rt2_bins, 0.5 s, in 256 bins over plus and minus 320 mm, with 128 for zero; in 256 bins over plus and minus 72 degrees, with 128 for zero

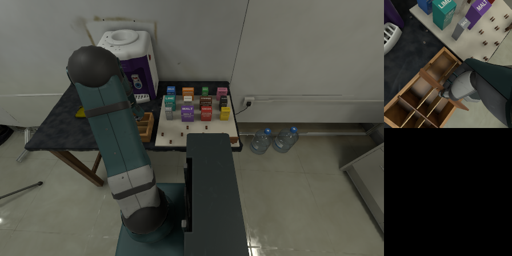R 268 -485 870, 63 -7 -77, -78 -7 -63, 0, tips 14 29 126, 19 42 115, 5 43 114. Base. Head -90 52. Camera -60 98 1533, 0 -61 -79, -100 0 0

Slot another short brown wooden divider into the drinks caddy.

0 128 128 127 128 128 128 255 128 128 128 128 128 128 128 128 128 128 128 128 128 128
